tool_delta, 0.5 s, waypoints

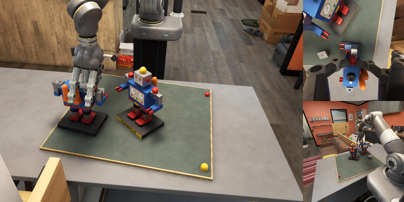R -192 530 771, 0 100 0, -23 0 -97, 16, tips 0 -22 158, 30 113 167, 0 17 160, -30 114 165. Base. Camera 752, 3 60 80, 100 -5 0

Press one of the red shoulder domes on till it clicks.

R500500512500500500485t500520488i500487508m500470480r500484509 B500500500
